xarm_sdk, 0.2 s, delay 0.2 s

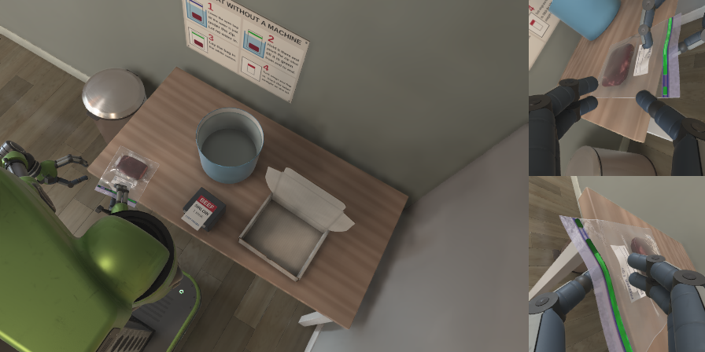R 304 211 17, 65 67 -35, 63 -23 74, 24, tips 0 -22 145, 12 20 147, -12 20 147. L 294 335 80, 67 -66 -35, -63 -25 -74, 40, tips 0 29 146, 12 -28 147, -12 -28 146. Base. Camera 47 -403 1481, 39 11 -92, 50 -86 11
right.set_servo_cartesian([304.4, 210.9, 17.3, 115.4, -35.2, 120.5])
right.set_gripper_position(163)
right.move_thumb(0.0, -21.6, 145.3)
right.move_index(11.5, 19.7, 146.9)
right.move_middle(-11.5, 19.7, 146.9)
left.set_servo_cartesian([293.9, 335.1, 80.4, -115.4, -35.3, -119.2])
left.set_gripper_position(270)
left.move_thumb(0.0, 29.3, 146.0)
left.move_index(11.5, -27.9, 146.5)
left.move_middle(-11.5, -27.7, 146.3)
base.move(0.0, 0.0, 0.0)

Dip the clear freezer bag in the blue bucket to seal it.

right.set_servo_cartesian([300.4, 212.2, 15.2, 115.3, -35.2, 120.5])
right.set_gripper_position(56)
right.move_thumb(0.0, -13.7, 145.3)
right.move_index(11.5, 10.4, 146.0)
right.move_middle(-11.5, 10.4, 146.0)
left.set_servo_cartesian([293.8, 335.0, 80.4, -115.4, -35.4, -119.2])
left.set_gripper_position(271)
left.move_thumb(0.0, 29.0, 145.9)
left.move_index(11.5, -28.0, 146.4)
left.move_middle(-11.5, -28.0, 146.3)
base.move(0.0, 0.1, 0.0)
